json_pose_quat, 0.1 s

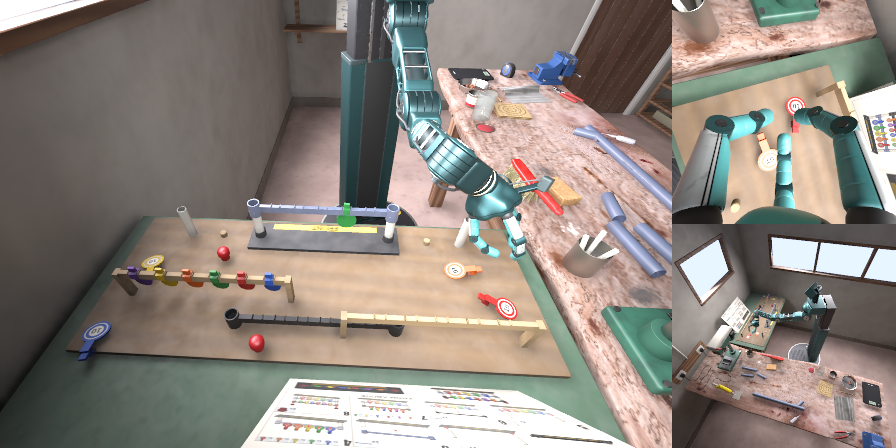R 724 -36 138, 50 31 -81, 43 -90 -7, 29, tips 0 -23 152, 20 11 153, -20 12 152. Base. Camera 1010 -493 612, -68 21 -71, 29 96 1
{"arm": {"position": [0.724, -0.036, 0.138], "rotation": [0.102, -0.929, -0.199, -0.293], "gripper": 0.029, "thumb": [0.000, -0.023, 0.152], "index": [0.020, 0.011, 0.153], "middle": [-0.020, 0.012, 0.152]}, "base": [0.000, 0.000, 0.000]}

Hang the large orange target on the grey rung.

{"arm": {"position": [0.732, -0.034, 0.138], "rotation": [0.058, -0.892, -0.305, -0.329], "index": [0.020, 0.011, 0.152], "middle": [-0.020, 0.011, 0.152]}}
